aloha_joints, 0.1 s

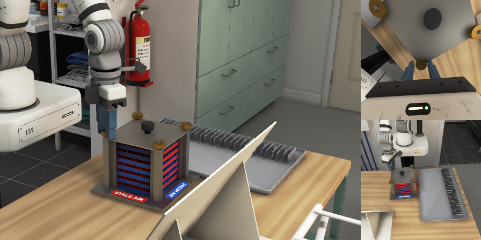R joints 11 17 128 0 35 -75, 451 -77 157, 0 0 -100, 90 -45 0, 35. Torso joints 599. Base. Camera 1181 -1059 643, -45 82 -35, 87 49 3
[0.198, 0.297, 2.228, 0.008, 0.615, -1.313, 0.32, 0.599, 0.000, 0.000, 0.000]

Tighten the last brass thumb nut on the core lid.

[0.198, 0.300, 2.225, 0.008, 0.618, -1.829, 0.32, 0.599, 0.000, 0.000, 0.000]
